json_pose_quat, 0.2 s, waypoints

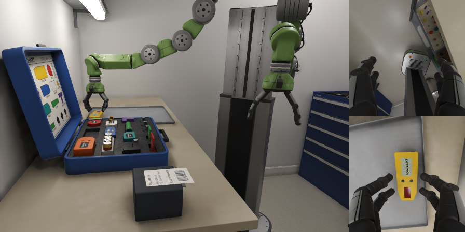R 349 -685 911, 0 0 -100, 60 -80 0, 58, tips 19 -37 146, 18 37 146, -18 37 146, -18 -37 146. L 369 229 1025, 0 0 -100, 19 -98 0, 126, tips 18 74 147, 18 -74 147, -18 -74 147, -18 74 147. Base. Camera 1199 364 1225, -82 -52 -26, -54 84 3
{"right": {"position": [0.349, -0.685, 0.911], "rotation": [0.002, -0.948, -0.319, 0.000], "gripper": 0.058, "thumb": [0.019, -0.037, 0.146], "index": [0.018, 0.037, 0.146], "middle": [-0.018, 0.037, 0.146], "ring": [-0.018, -0.037, 0.146]}, "left": {"position": [0.369, 0.229, 1.025], "rotation": [0.001, -0.995, -0.096, 0.000], "gripper": 0.126, "thumb": [0.018, 0.074, 0.147], "index": [0.018, -0.074, 0.147], "middle": [-0.018, -0.074, 0.147], "ring": [-0.018, 0.074, 0.147]}, "base": [0.000, 0.000, 0.000]}

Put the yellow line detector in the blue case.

{"right": {"position": [0.350, -0.684, 0.902], "rotation": [0.002, -0.947, -0.320, 0.000], "gripper": 0.063, "thumb": [0.019, -0.040, 0.146], "index": [0.018, 0.040, 0.146], "middle": [-0.018, 0.040, 0.146], "ring": [-0.018, -0.040, 0.146]}}
